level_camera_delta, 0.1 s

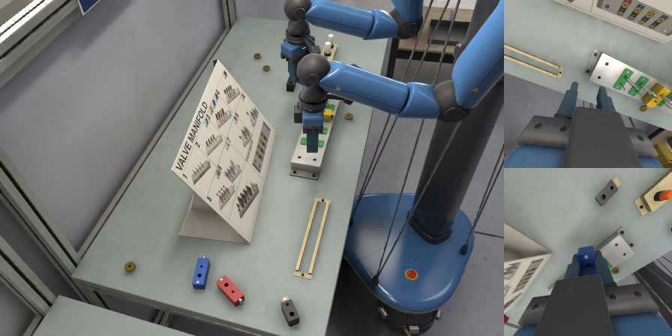R 72 816 1135, -1 100 0, 77 0 63, 28. L 87 812 832, 0 100 0, 8 0 100, 38. Base. Camera 953, -6 73 68, 100 9 0

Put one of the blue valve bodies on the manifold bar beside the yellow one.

R542498477499458499473 L500500500 B500500500
